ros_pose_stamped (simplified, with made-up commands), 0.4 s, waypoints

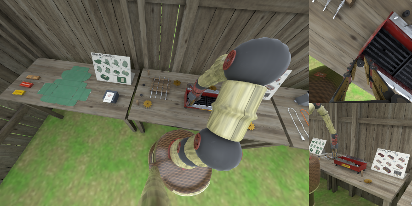R 391 -194 131, 0 0 -100, 33 -94 0, 24. Base. Camera 39 177 922, 46 -9 -88, -18 -98 0
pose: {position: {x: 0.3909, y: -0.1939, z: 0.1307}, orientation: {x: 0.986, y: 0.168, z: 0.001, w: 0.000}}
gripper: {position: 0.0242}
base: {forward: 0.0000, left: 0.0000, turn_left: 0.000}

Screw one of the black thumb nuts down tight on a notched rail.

pose: {position: {x: 0.3914, y: -0.1945, z: 0.1310}, orientation: {x: 0.999, y: 0.047, z: 0.000, w: 0.000}}
gripper: {position: 0.0000}
base: {forward: 0.0000, left: 0.0000, turn_left: 0.001}
